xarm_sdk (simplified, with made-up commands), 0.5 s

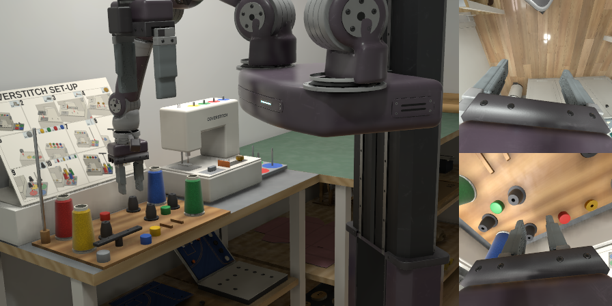R 336 -500 92, -1 0 -100, 95 30 -1, 38. L 374 181 433, 0 0 -100, -40 92 0, 94. Base. Camera 499 1075 537, -26 -94 -23, -96 27 -3
right.set_servo_cartesian([336.4, -500.4, 91.8, -179.5, 0.1, 107.3])
right.set_gripper_position(341)
left.set_servo_cartesian([374.4, 180.5, 432.7, 179.8, 0.0, -156.6])
left.set_gripper_position(850)
base.move(0.0, 0.0, 0.0)

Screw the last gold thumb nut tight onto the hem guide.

right.set_servo_cartesian([443.2, -473.7, 63.4, -179.5, -0.1, 125.1])
left.set_servo_cartesian([374.2, 180.6, 432.7, 179.9, 0.0, -156.6])
base.move(-0.1, 0.1, 0.0)
